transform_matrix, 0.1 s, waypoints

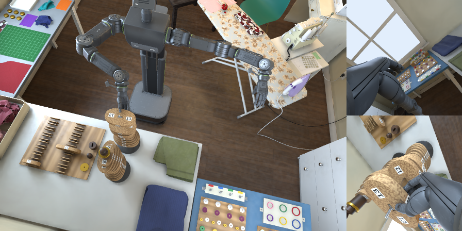R 669 18 456, 95 30 1, 2 -3 -100, 17, tips 13 24 105, 18 53 106, 3 53 105, -11 53 102, -24 51 91. L 400 756 490, 30 3 -95, -95 -9 -30, 81, tips 13 10 103, 18 -89 104, 3 -90 105, -11 -90 102, -24 -88 86. Base. Camera 1138 334 1569, -43 -2 -90, -22 97 8
right matrix: 0.299 0.021 0.954 0.669 -0.953 -0.034 0.300 0.018 0.039 -0.999 0.010 0.456; gripper: 0.017; thumb: 0.013 0.024 0.105; index: 0.018 0.053 0.106; middle: 0.003 0.053 0.105; ring: -0.011 0.053 0.102; little: -0.024 0.051 0.091
left matrix: 0.089 -0.949 0.301 0.400 -0.996 -0.085 0.025 0.756 0.002 -0.302 -0.953 0.490; gripper: 0.081; thumb: 0.013 0.010 0.103; index: 0.018 -0.089 0.104; middle: 0.003 -0.090 0.105; ring: -0.011 -0.090 0.102; little: -0.024 -0.088 0.086
base: 0.000 0.000 0.000

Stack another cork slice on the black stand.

right matrix: 0.293 0.024 0.956 0.669 -0.955 -0.032 0.294 0.017 0.038 -0.999 0.014 0.439; gripper: 0.002; thumb: 0.014 0.046 0.097; index: 0.017 0.039 0.101; middle: 0.004 0.048 0.103; ring: -0.010 0.049 0.101; little: -0.023 0.051 0.091
left matrix: 0.085 -0.952 0.294 0.401 -0.996 -0.081 0.025 0.756 0.000 -0.295 -0.955 0.491
